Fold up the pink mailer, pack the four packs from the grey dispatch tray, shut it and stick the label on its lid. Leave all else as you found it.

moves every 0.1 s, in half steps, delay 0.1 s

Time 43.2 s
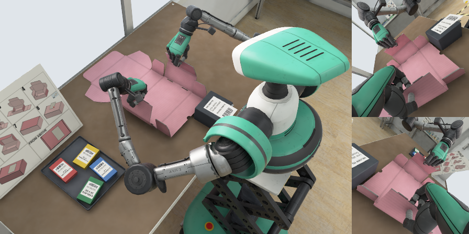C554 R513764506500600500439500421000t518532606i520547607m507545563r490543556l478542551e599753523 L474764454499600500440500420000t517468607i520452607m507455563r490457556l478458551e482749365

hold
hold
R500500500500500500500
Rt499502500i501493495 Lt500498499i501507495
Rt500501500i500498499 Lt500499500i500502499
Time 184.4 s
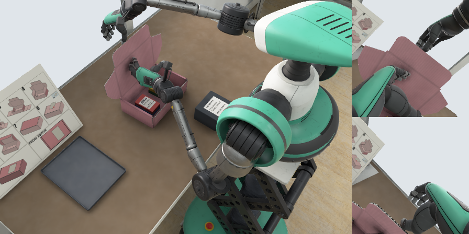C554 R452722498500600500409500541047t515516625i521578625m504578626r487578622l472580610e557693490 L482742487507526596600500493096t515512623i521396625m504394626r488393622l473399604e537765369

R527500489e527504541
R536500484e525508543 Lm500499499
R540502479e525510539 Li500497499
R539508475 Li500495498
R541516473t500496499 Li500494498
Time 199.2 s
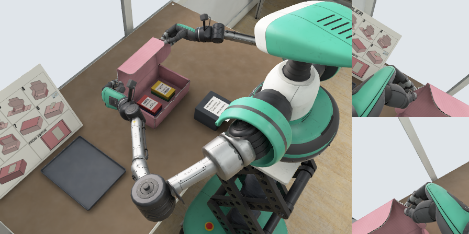C554 R497745518414538467464499593000t516541625i521556625m504553625r488552621l473549609e630749504 L456744460504538592600501495000t516462624i521448626m504450625r488453622l472451609e493712333

R501506472498538500500 L536508518500462498500e494540535
R499508472498538500500 L535510520500464498500e491542547
R497510472498538500500 L533510522500464500500
R495510472498538498500 L531510523500464500500e500562564
R491510475498536498500 L527510527500466498500e510572569
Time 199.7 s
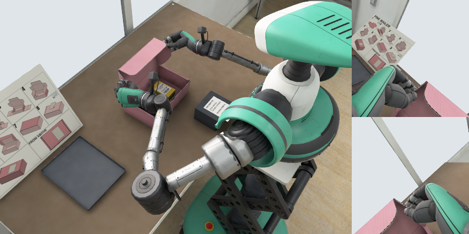C554 R498745512407537499498499600000t516541625i521556626m504554626r488552621l473549609e620763482 L462744461471537588595501531000t516462624i521446626m504449625r488453622l472451609e492723344

R489512477498534498500 L523512527500470498500e516572571
R495516476498526500500t499513495i499490496 L529516521502478498500e522562552
R507524473498512504500 L535524510506490499500e529554523
R517534472499504508500 L540534501508500503500e536546496
R525542473499500510500i499491497 L542544495511504505500e538542481
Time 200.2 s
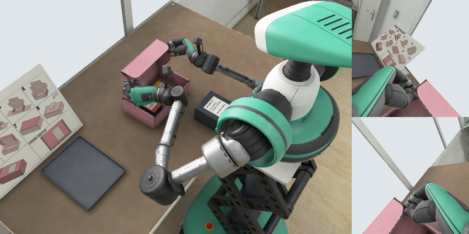C554 R500747507407532518518499598000t516541625i521556625m504555626r488552621l473549609e618766470 L468747461453533582587501549002t517462624i522444627m503446626r488452622l472451609e498738352

R525548475499496510500 L537548492510508503500e539536471
R524554481499492510500 L531554490510512503500e540528461
R523556487499486510500 L525554489510516503500e537518453
R521554493499482510500t501514495m500490496 L521554488508522501500e534506448
R518544498498484504500 L513544488506520499500e525500457
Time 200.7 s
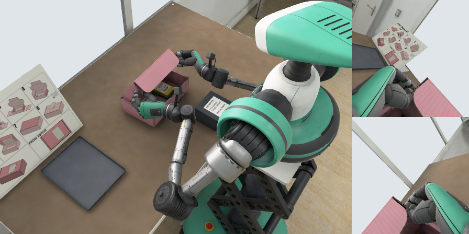C554 R508757502403521511511499599001t513539625i521556625m504556627r488553621l473549609e634766467 L475757455459522588591501542003t515463625i522444627m503445627r487451622l472451609e508744341

R513528505 L505526491t503484494i499513495m501508496e517500472
R505518509498496498500t504517494 L500516498e509500487
Li498510496m501507497r501504498
Ri499495498m501493496
hold
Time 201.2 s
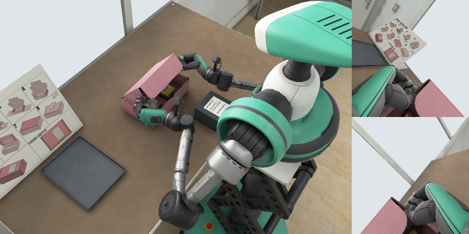C554 R510759502402519507507499600002t515536625i521554625m503554626r488552621l473549609e638765468 L476759453462520590592500539003t516464625i521446626m504447626r488452622l472451609e510744337

Rt501518494m501494497
Rt500509498i500498500m500497499 L496508504i500508498m500506498
Rt500499500i501500500m500499500
Rt500499500i500501500m500501500r500501500l500501500
Rt500499500i500502500m500502500r500502500l500502500
Rt499500499i500503500m500503500r500503500l500503500
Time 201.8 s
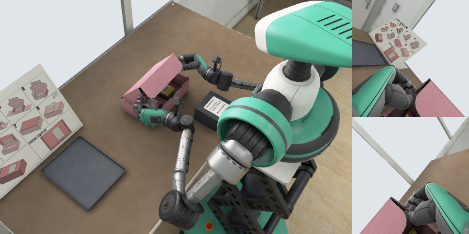C554 R510760502402520507507500600007t516533626i521555625m503554626r488553621l473550609e638765469 L476759453462520590592500539003t516464625i521446627m504447627r488452622l472451609e510744337

Rt499499499i500504500m500504500r500504500l500504500
Rt499495498i500509500m500510499r500509500l499513501
Rt499489498i500514500m500512499r500512500l499515501
Rt500483497i500517500m501513499r500515501l499518501 Lt503483494
Rt500486499i500514500m501514500r500511501l500514500
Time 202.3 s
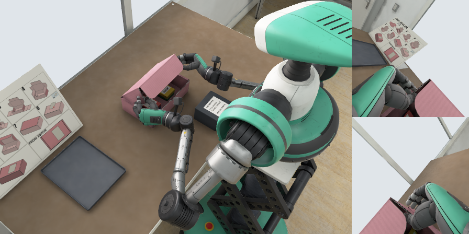C554 R510761503402520507507500600027t515525624i521567625m503566625r488565621l472565610e638764469 L476760454462520590592500539002t516464624i521447627m504447627r488452622l472451609e510744337

Rt500493500i500507500r499511500l501511500
Rt500499501m500505500l500508499
Rt500501501
hold
R508504497
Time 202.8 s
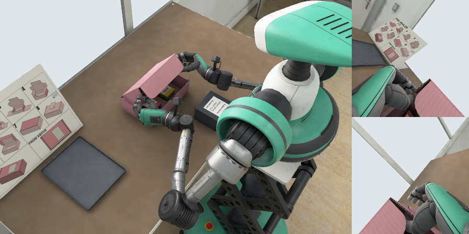C554 R510761503402520507507500600047t515515624i521577625m504578625r487578621l472580609e638764469 L476760454462520590592500539002t517464624i521446627m504447627r488452622l472451609e510744337

R523508493
R539510489
R551508486e553484490
R561506485e561478491
R565504484e565474490
